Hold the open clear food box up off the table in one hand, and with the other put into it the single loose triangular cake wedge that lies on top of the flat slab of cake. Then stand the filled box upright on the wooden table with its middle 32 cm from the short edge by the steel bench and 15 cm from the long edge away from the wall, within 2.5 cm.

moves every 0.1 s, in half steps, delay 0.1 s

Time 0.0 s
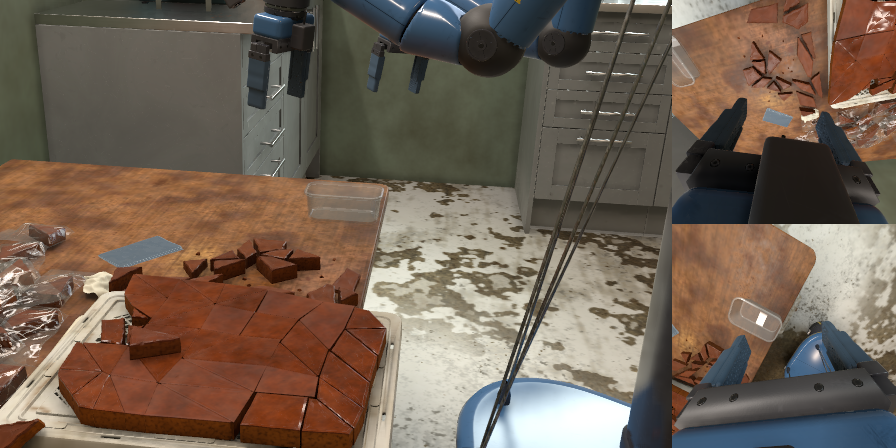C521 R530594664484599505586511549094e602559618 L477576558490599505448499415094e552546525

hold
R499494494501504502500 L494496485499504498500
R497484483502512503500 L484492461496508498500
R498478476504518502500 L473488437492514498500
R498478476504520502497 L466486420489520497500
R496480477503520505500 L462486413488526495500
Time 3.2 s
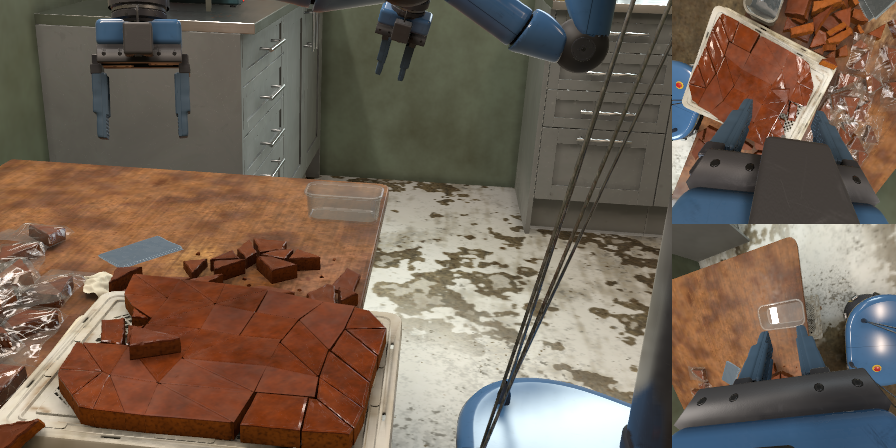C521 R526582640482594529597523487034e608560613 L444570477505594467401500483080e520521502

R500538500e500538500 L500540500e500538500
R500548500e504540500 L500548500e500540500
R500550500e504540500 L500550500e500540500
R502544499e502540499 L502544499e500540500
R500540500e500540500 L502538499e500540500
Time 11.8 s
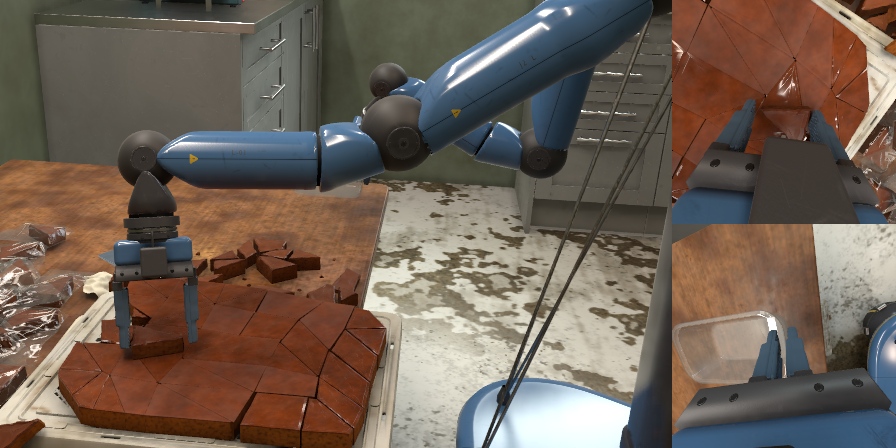C521 R515640655482594528597522487012e598611616 L445637474508594467402501479073e520572500

hold
L500498500500500500497
L500498500
L500500500500502500497
hold
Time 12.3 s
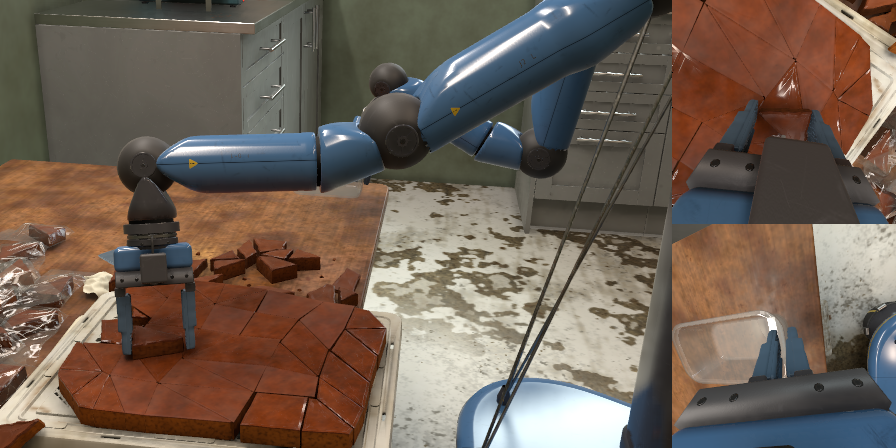C521 R515640655482594528597522487012e598611616 L445638473508594467402501479067e520571499

L502500499500500500497
L500498500
L500498500500500500497
hold
L502500499500500500497
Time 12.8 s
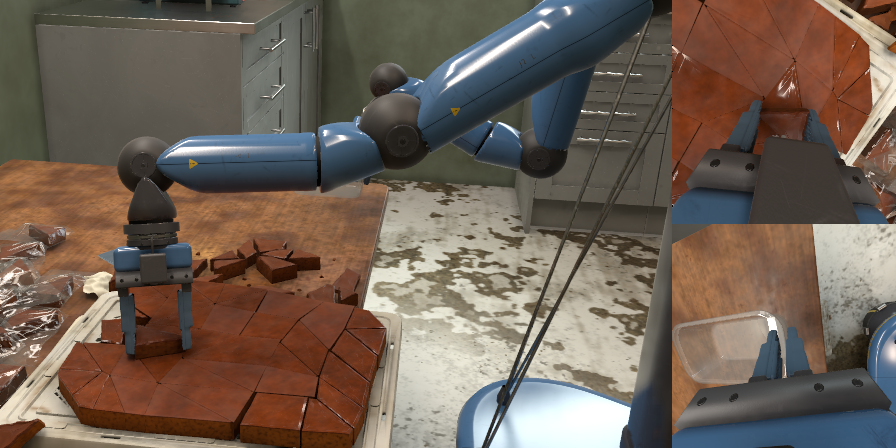C521 R515640655482594528597522487012e598611616 L445638473508594467402501479058e520572499

hold
L500500500500500500497
hold
L500498500500500500497
hold
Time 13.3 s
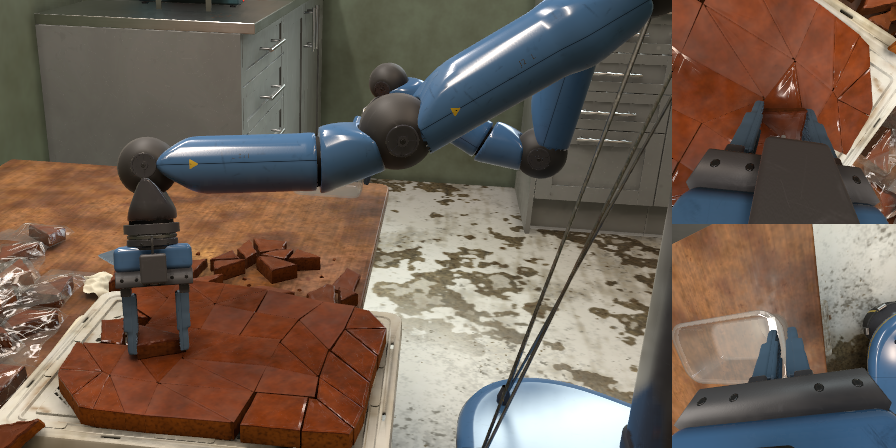C521 R515640655482594528597522487012e598611616 L445639473508594466402501479052e520572499

hold
L502476503
L502452508
L505446518
L509454525500500500503
